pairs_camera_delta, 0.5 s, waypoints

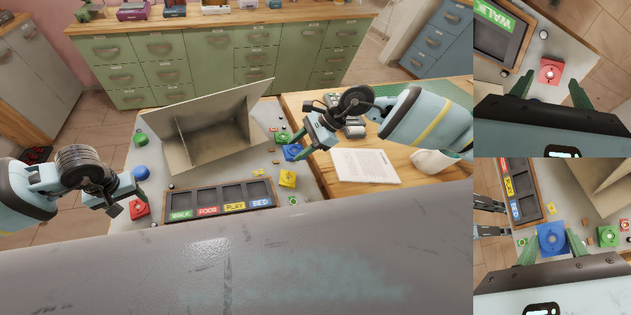R 187 -25 572, -50 55 67, -10 -81 58, 54. L -316 139 534, 1 58 82, -90 36 -25, 69. Base. Head -9 54. Camera 598, 0 -59 -81

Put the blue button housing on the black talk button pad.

R: position x=-97 y=+93 z=-6 rotation rx=-0.1 ry=-2.0 rz=-2.4 grip=-10 | L: position x=+0 y=+0 z=+0 | base forward=+0 left=+0 turn_left=+0.0
